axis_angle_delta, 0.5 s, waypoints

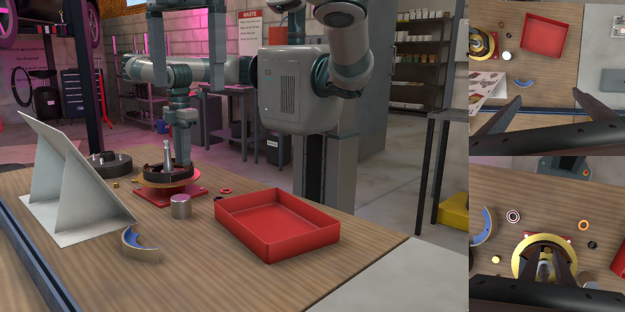R 496 -46 95, 0 0 -100, -6 100 0, 31. L 709 380 378, 0 0 -100, -24 97 0, 128. Camera 1043 963 437, -57 -77 -28, -80 60 -2

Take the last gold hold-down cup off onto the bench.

right position: 0.0 0.0 1.2; gripper: 0.0
left position: 0.0 0.0 0.0
